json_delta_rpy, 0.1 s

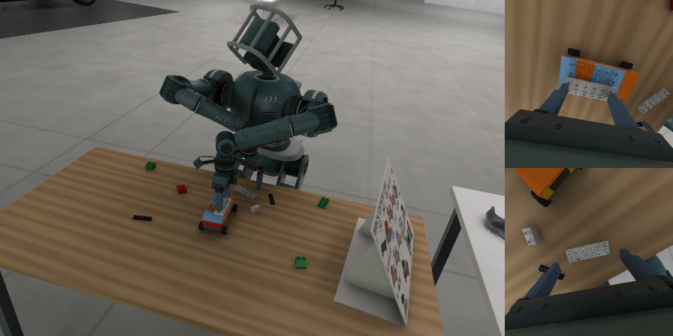R 286 57 56, 0 0 -100, -24 -97 0, 110. L 497 73 100, 0 0 -100, -98 -21 0, 73. Base. Camera 1407 548 828, -80 -33 -50, -42 90 7

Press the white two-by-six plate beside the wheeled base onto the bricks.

{"left": {"position": {"x": -0.1, "y": 0.1, "z": -3.2}}}
